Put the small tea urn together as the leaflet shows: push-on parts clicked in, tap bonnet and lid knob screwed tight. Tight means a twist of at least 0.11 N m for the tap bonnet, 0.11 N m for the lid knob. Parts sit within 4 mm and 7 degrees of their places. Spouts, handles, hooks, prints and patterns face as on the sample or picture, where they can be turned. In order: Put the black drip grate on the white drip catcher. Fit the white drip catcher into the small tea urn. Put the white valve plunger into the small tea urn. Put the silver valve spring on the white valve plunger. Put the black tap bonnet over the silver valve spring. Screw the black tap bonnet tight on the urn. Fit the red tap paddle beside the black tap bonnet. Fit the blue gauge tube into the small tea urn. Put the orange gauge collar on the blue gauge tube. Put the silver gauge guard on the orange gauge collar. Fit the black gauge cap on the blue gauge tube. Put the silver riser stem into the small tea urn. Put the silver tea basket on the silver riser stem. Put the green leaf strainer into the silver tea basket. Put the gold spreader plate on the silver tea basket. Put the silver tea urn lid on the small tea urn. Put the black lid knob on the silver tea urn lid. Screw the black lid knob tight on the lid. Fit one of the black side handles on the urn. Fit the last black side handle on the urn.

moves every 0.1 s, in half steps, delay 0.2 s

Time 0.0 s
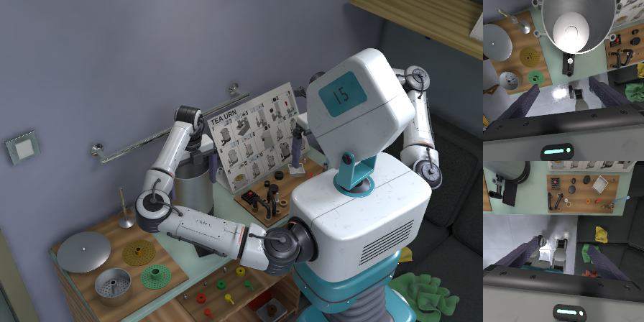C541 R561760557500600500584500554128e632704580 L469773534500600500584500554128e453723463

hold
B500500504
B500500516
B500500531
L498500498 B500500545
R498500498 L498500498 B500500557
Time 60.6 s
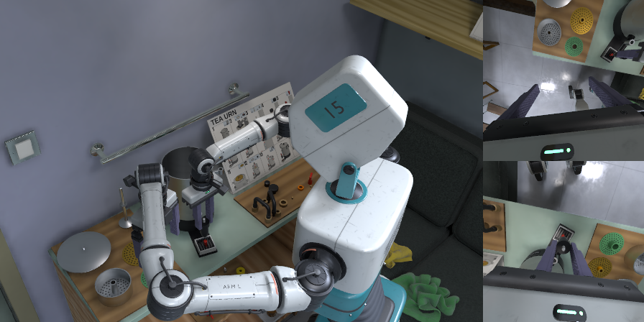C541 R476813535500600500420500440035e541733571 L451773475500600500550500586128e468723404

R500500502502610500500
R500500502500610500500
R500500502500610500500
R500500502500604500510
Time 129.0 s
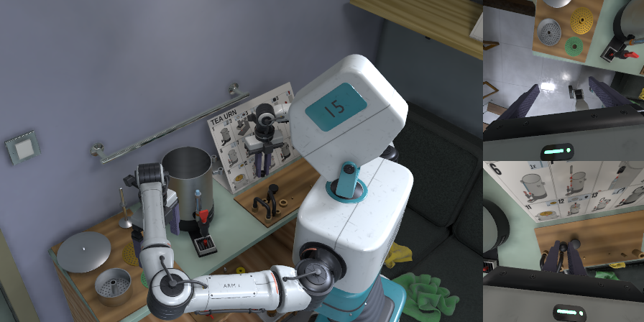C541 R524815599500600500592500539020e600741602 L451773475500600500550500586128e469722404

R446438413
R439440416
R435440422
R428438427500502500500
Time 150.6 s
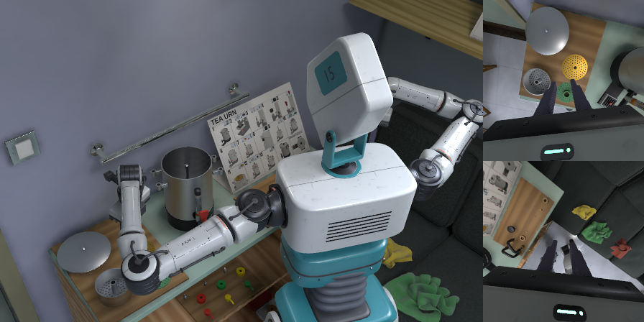C541 R607774585500600500593500462033e678725567 L420803509488599507548499588036e447745434

L457572422493486489500e516508482
L465570435493484487500e504508496
L480556461495486491500e498504504
L492538483496492496500
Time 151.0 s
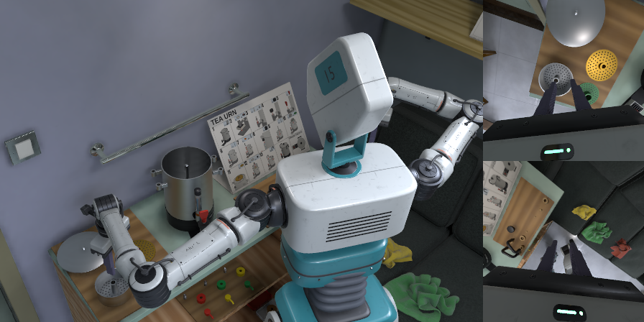C541 R607774585500600500593500462033e678725567 L410819492496600502539500592036e453747427

L498518498498496498500
hold
hold
L500500500
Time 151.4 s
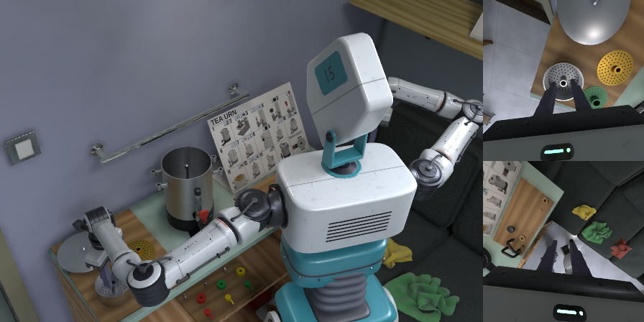C541 R607774585500600500593500462033e678725567 L408826488500600500533500594036e452747428

hold
hold
hold
L500508500
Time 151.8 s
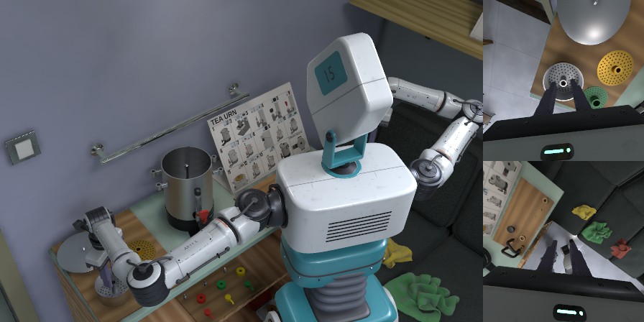C541 R607774585500600500593500462033e678725567 L408826488500600500533500594036e452747428

L498520500
L498534500
L500540500
L500532500
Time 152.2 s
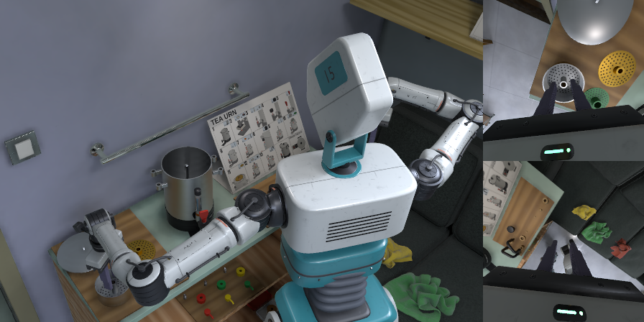C541 R607774585500600500593500462033e678725567 L408829488500600500533500594036e452747429

L500520500
L500510500
Le504508496
hold
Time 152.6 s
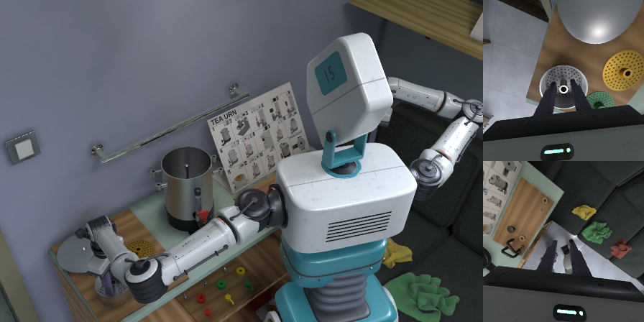C541 R607774585500600500593500462033e678725567 L408835488500600500533500594036e451747430

L500500500502500500473
L500500500
hold
hold
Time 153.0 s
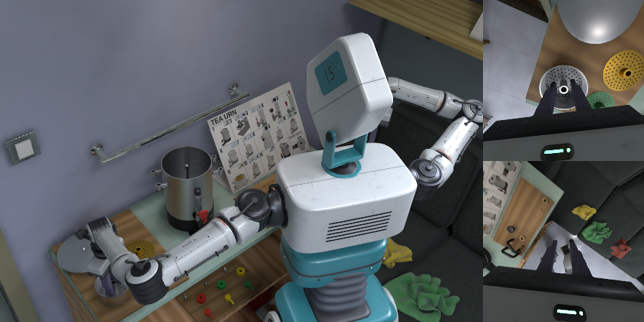C541 R607774585500600500593500462033e678725567 L408836488500600500533500594036e451747430

hold
hold
hold
hold
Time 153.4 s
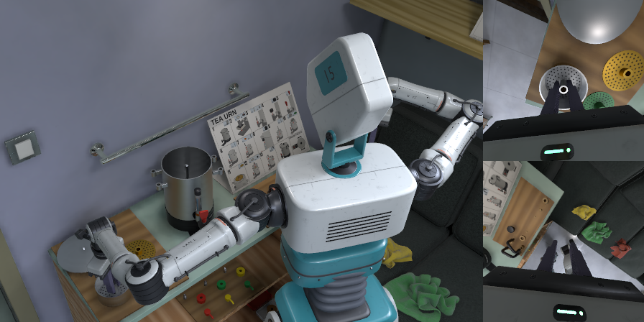C541 R607774585500600500593500462033e678725567 L408836488500600501533500594019e451747430

L500482500
L502460502
L505428507e507500491
L509400513e505500495
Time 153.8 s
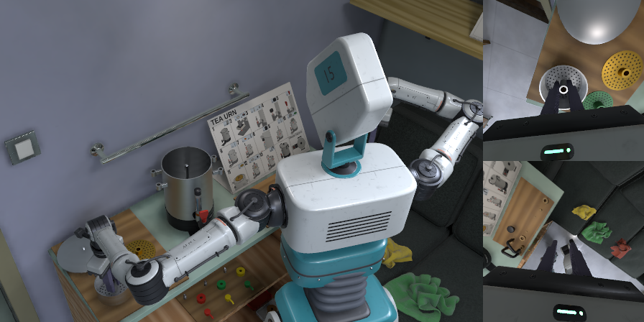C541 R607774585500600500593500462033e678725567 L408833488500600501533499594019e451747429

L513386526e496492504
L522386537498498500500e484490518
L532392552e474492533
L539400565
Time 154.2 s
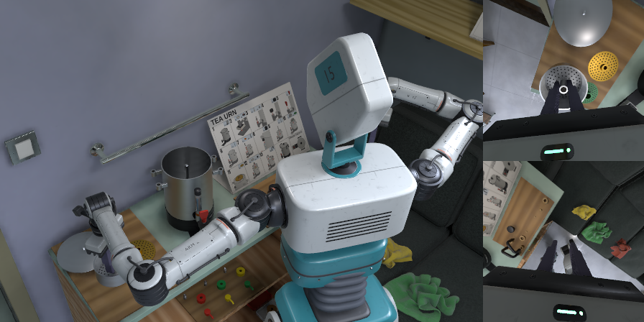C541 R607774585500600500593500462033e678725567 L410811492500600501533499594019e452746428

L543410576
L548420584
L554430591
L557440593
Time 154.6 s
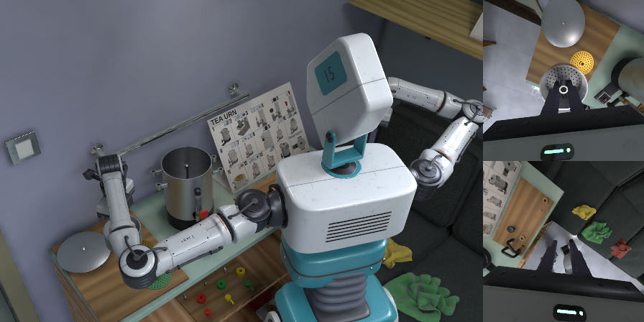C541 R607774585500600500593500462033e678725567 L419790507499600500532500595019e446743437

L559448598
L559454602
L561458602
L562462602
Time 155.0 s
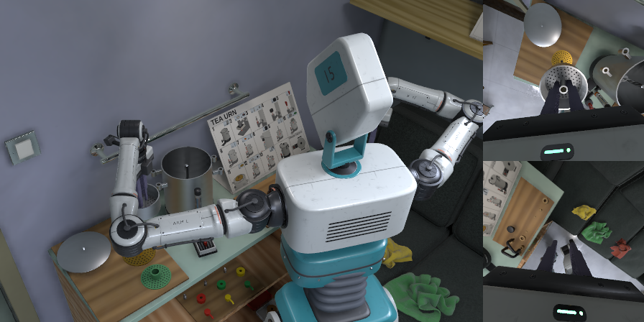C541 R607774585500600500593500462033e678725567 L432777528500600500532500595019e438736455

L560464604502498500500e498458600
L562468606e508454604
L562476606
L562488604
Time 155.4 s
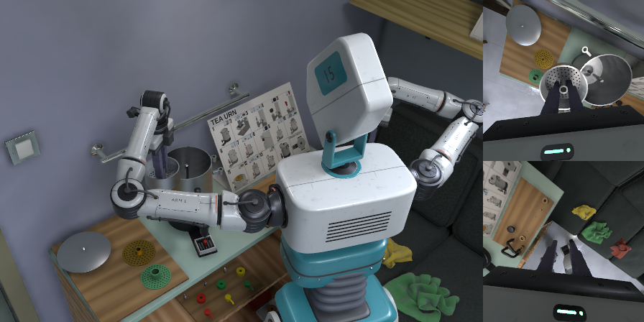C541 R607774585500600500593500462033e678725567 L445769550500600499531501595019e435728478

L554514591
L542536571
L522544539502498498500
L505538513
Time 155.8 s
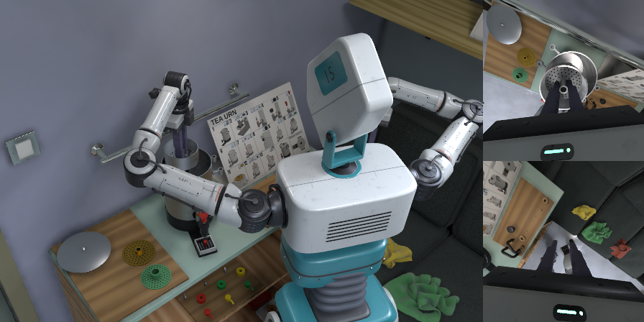C541 R607774585500600500593500462033e678725567 L458769572500600499531501595019e440721500

L498522500
hold
L500500498
hold
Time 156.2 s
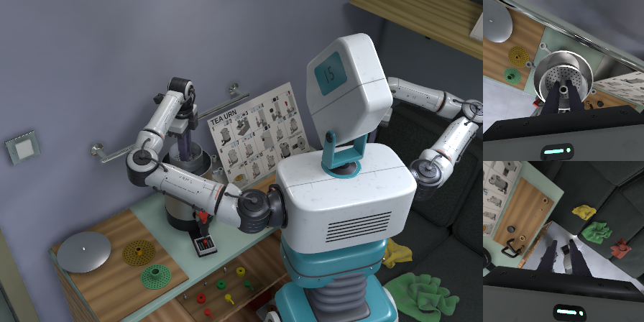C541 R607774585500600500593500462033e678725567 L460776575500600500531500595019e440724504

hold
hold
hold
L500504500
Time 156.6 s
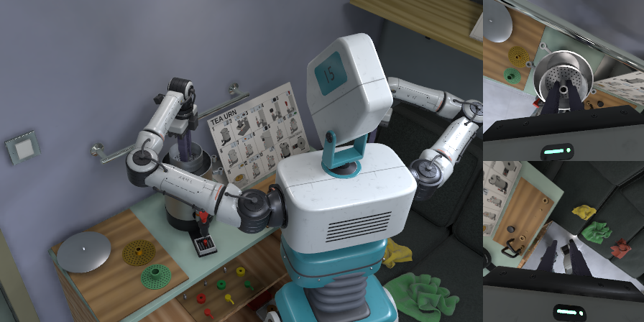C541 R607774585500600500593500462033e678725567 L460776575500600500531500595019e440724503

L498510498
L498512498
L500510500
L500510500
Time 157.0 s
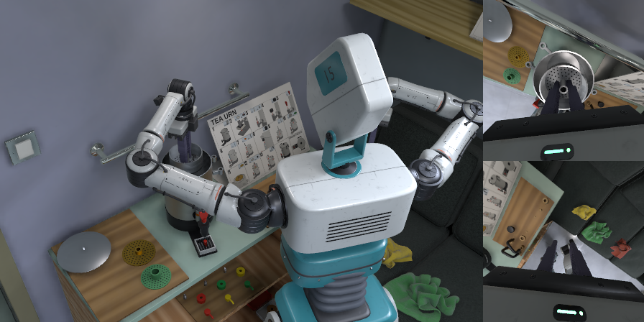C541 R607774585500600500593500462033e678725567 L459777574500600500531500595019e440724503

L500508500
L500504500
hold
L500500500
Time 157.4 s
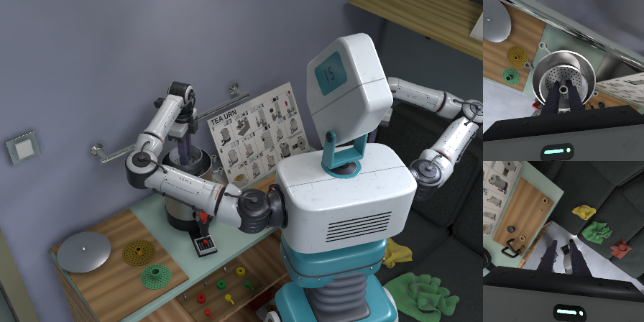C541 R607774585500600500593500462033e678725567 L459779574500600500531500595019e440725503

hold
L500500500
L500510500
L500524500
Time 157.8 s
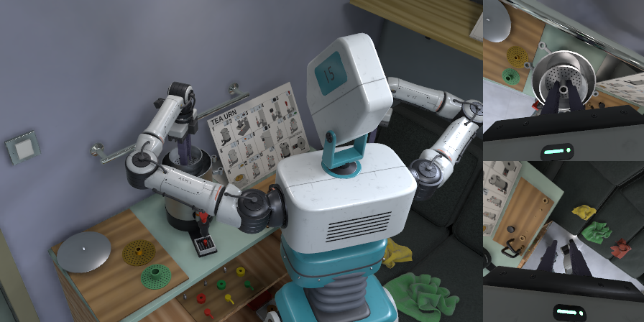C541 R607774585500600500593500462033e678725567 L459780574500600500531500595019e440725503

L500544498
L500558500
L500560500e498514500
L500552498e498508498
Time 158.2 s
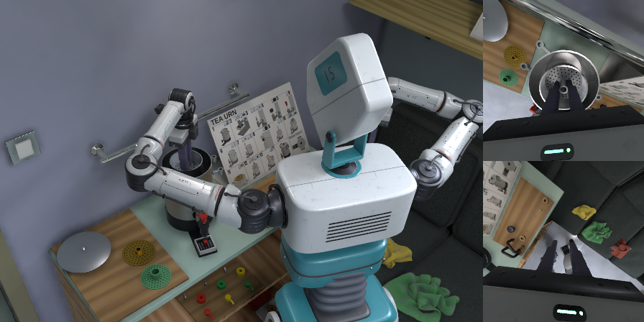C541 R607774585500600500593500462033e678725567 L459787574500600500531500595019e439727502

L500536498e498508498
L500522500500500500511
L500508500
hold
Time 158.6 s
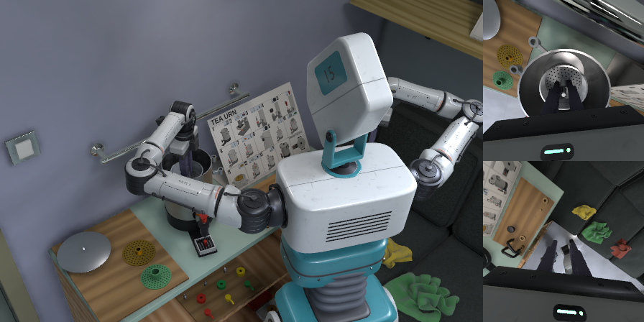C541 R607774585500600500593500462033e678725567 L459797574500600500531500595019e439730502

L500500500
hold
hold
hold
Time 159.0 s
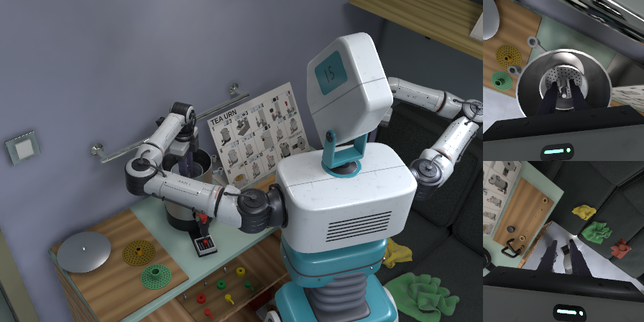C541 R607774585500600500593500462033e678725567 L459797574500600500531500595030e439730502

hold
L500486500
L500466500
L500442500
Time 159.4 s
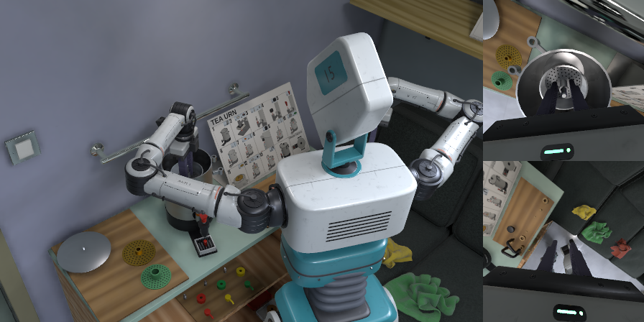C541 R607774585500600500593500462033e678725567 L459797574500600500531500595030e439730502

L500424500
L500414500
L496412496500502500500
L486412478500504500500
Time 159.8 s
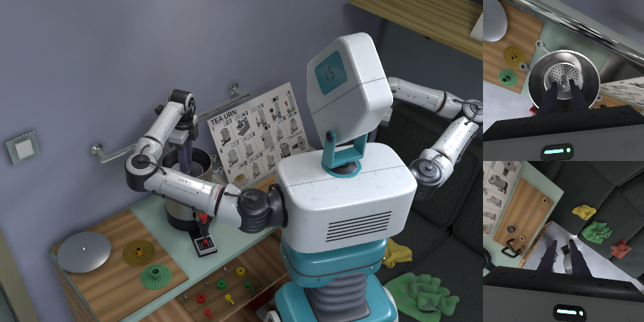C541 R607774585500600500593500462033e678725567 L459783574500600500531500595030e439727502

L473422459498504502500
L457462435498504500500
L445508417500504500516
L440538408500504500500
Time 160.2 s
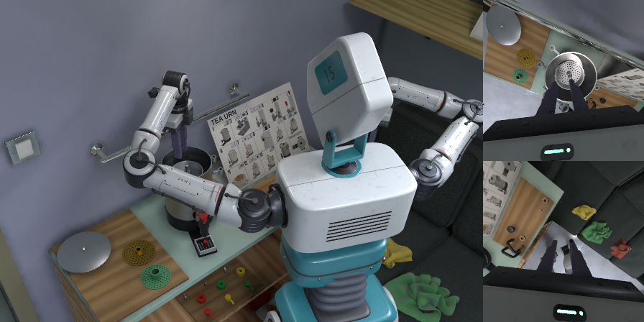C541 R607774585500600500593500462033e678725567 L455766568500600500533500594030e439722500

L446552407498504500500
L457558406498504500500
L465558403
L476558398498502500500
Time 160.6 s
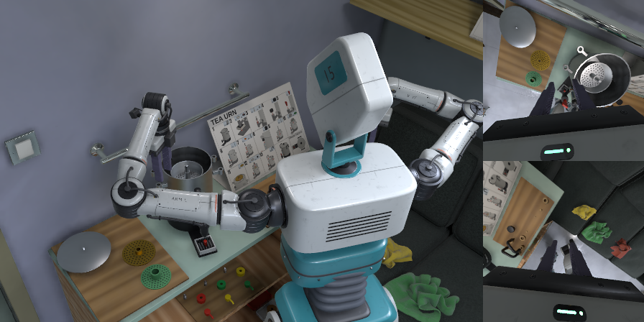C541 R607774585500600500593500462033e678725567 L443775548500600500536500593046e435728479

L482556399500504500500
L490558400500504500500e532536395
L497564403498504500500e538536404
L500576413498504500500e543528412
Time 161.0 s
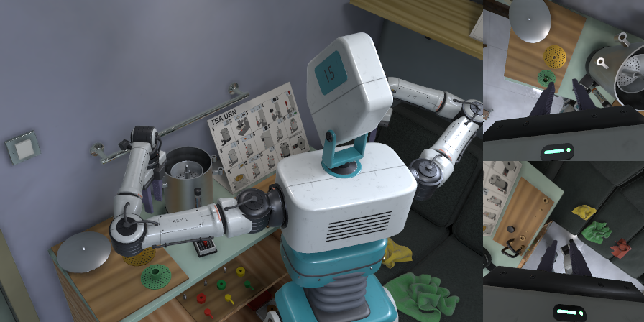C541 R607774585500600500593500462033e678725567 L438787526500600501538499592046e437736455

L499588425e546522421
L501600442500502500500e539514442
L501608460500504500500e527502461
L499608474498504500500e510496485
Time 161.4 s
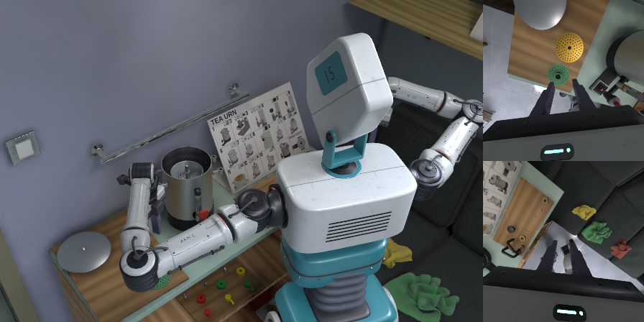C541 R607774585500600500593500462033e678725567 L438805508500600500540500591046e447742435

L500598486e498496502
L500572496500502500500e493496507
L500544498e495500505
L500518500e498498502
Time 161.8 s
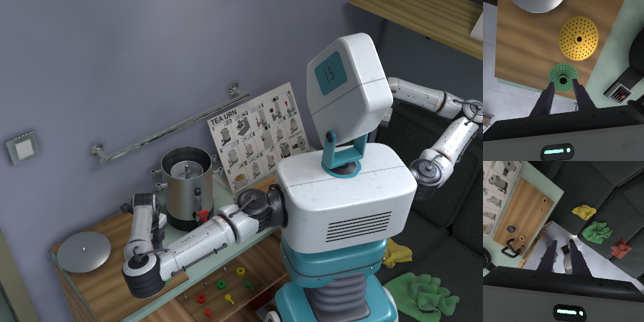C541 R607774585500600500593500462033e678725567 L438828503501600499543500590046e450742431

hold
hold
L500500500
hold
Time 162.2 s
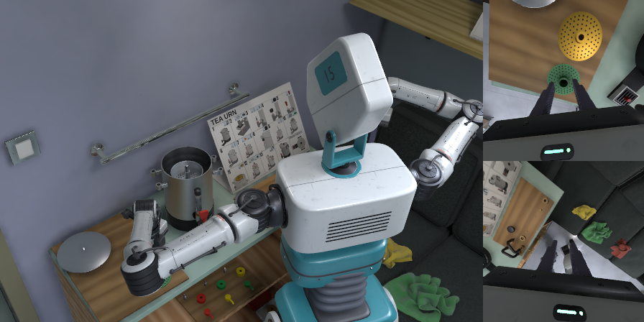C541 R607774585500600500593500462033e678725567 L438831503500600500543500590046e449742432

hold
hold
L500516500500500502500
L498532500
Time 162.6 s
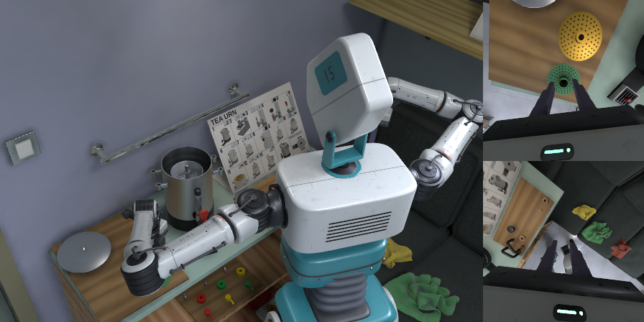C541 R607774585500600500593500462033e678725567 L438832503500600500543500590046e449742432

L500536500
L500528500
L500516502502500500500
hold
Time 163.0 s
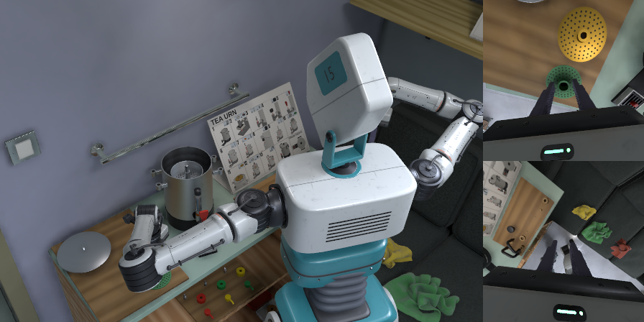C541 R607774585500600500593500462033e678725567 L438838503500600499543501590046e447741434

hold
L500500500500500500472
hold
hold
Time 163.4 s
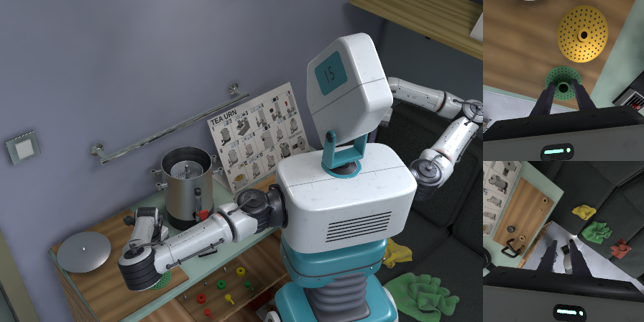C541 R607774585500600500593500462033e678725567 L438839503500600500543500590046e447741435

hold
hold
hold
hold
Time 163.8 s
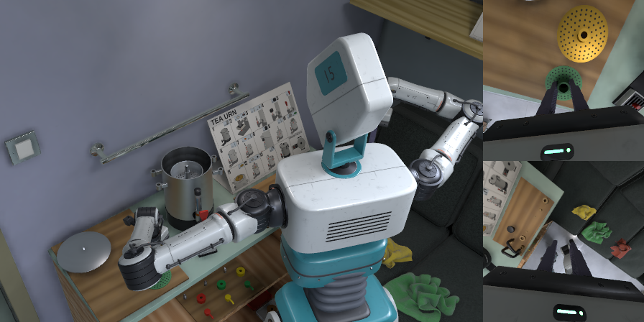C541 R607774585500600500593500462033e678725567 L438839503500600500543500590030e447741435

hold
L500482500e507506489
L500460500e512508483
L502426502e514504480
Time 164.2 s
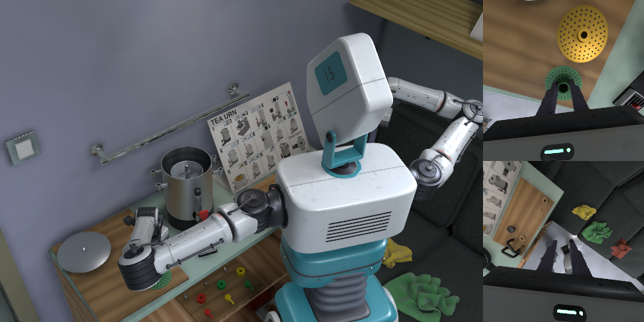C541 R607774585500600500593500462033e678725567 L438839503500600500543500590030e447741435

L502400502e514502482
L505382507e510504487
L509376511e500508502
L512376518498502500500e486502520
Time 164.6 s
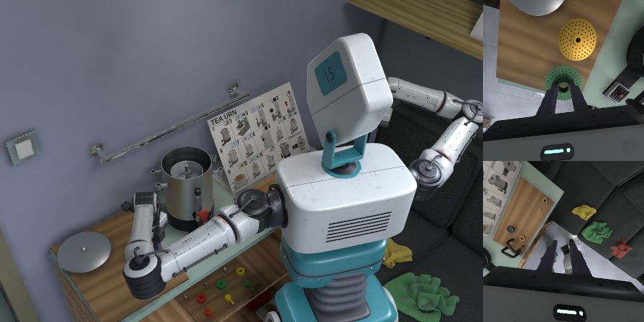C541 R607774585500600500593500462033e678725567 L438821503499600501543500590030e450742430

L517378526e474498535
L526384539
L536394555498502498500
L548418574
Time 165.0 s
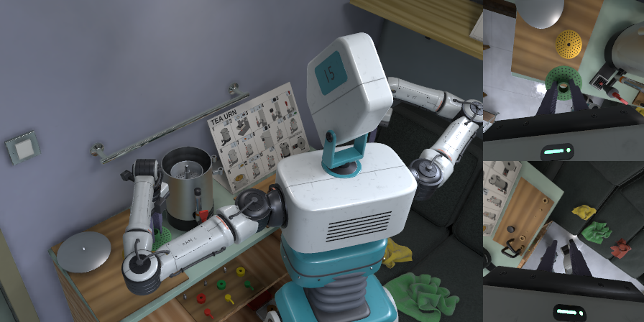C541 R607774585500600500593500462033e678725567 L441794508499600501544500590030e448743433

L555440593500502500500
L556454605
L549460611
L539464615502502498500
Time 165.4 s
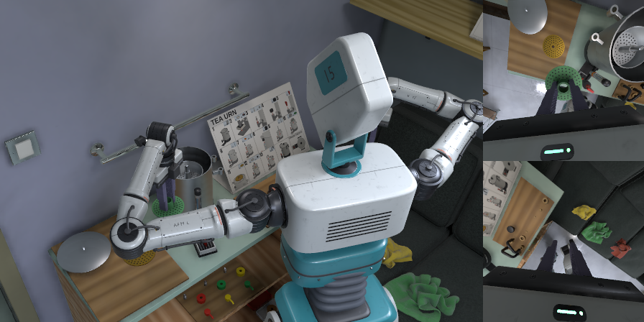C541 R607774585500600500593500462033e678725567 L452777525499600500545501589030e438736453

L526466620
L514468622e512460616
L506476622
L501500613502502500500
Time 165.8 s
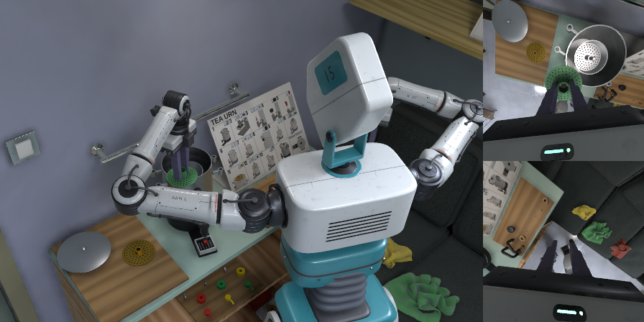C541 R607774585500600500593500462033e678725567 L459769551500600499546501589030e435728481

L499534595
L497568558
L495588524
L495576505
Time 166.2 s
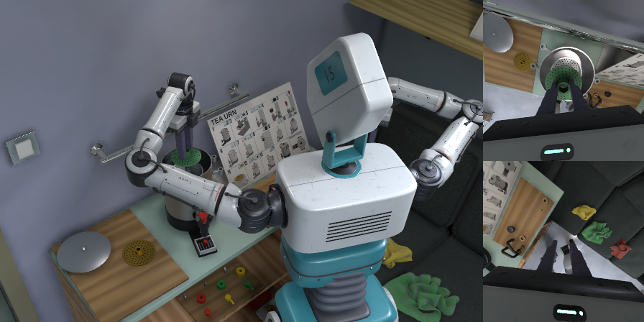C541 R607774585500600500593500462033e678725567 L460772573500600499547501588030e440723502

L498550500
L498524500
hold
hold
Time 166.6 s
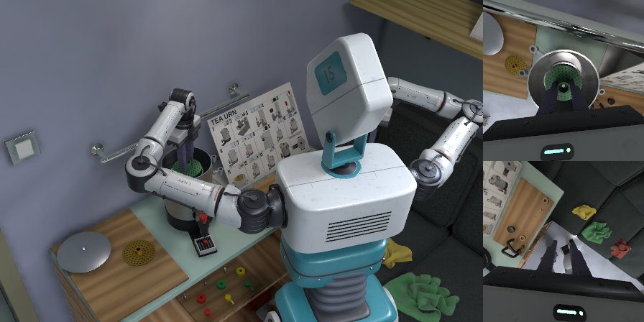C541 R607774585500600500593500462033e678725567 L460786574500600500547500588030e440729503

hold
hold
hold
hold
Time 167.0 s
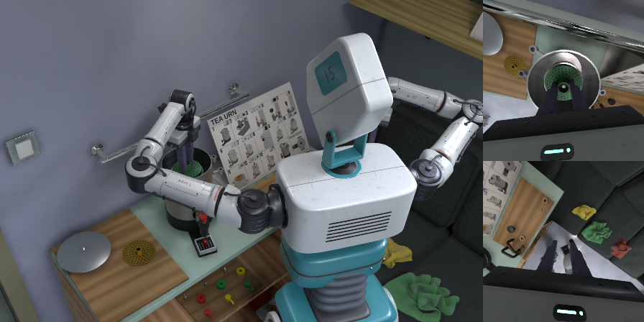C541 R607774585500600500593500462033e678725567 L460786574500600500547500588030e439729503

L500506500
L500510500
L500512500
L500510500
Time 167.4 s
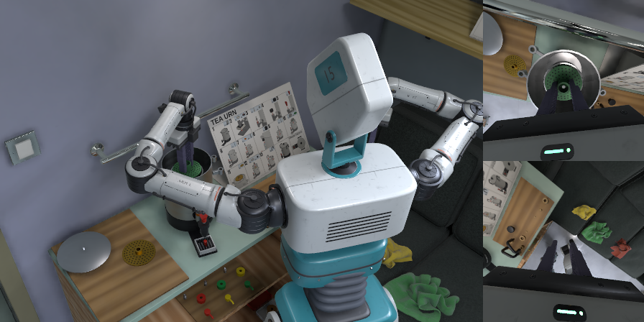C541 R607774585500600500593500462033e678725567 L460787574500600500547500588030e439729503

L500510498
L500510498
L500508500
hold
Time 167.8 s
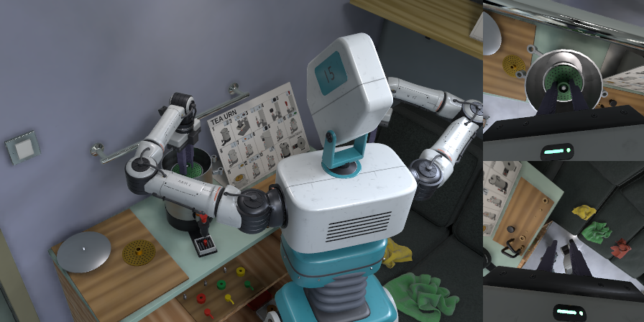C541 R607774585500600500593500462033e678725567 L460789574500600500547500588030e439730503

hold
hold
L500510500
L500522500
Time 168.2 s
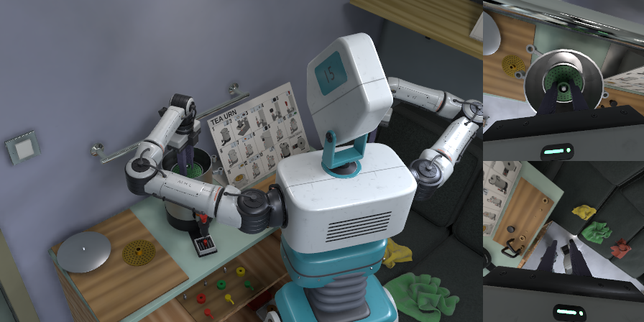C541 R607774585500600500593500462033e678725567 L460790574500600500547500588030e439730502

L500536500e498502496
L500544500e498504496
L500534500e498512498
L500522500500500500510e500512502
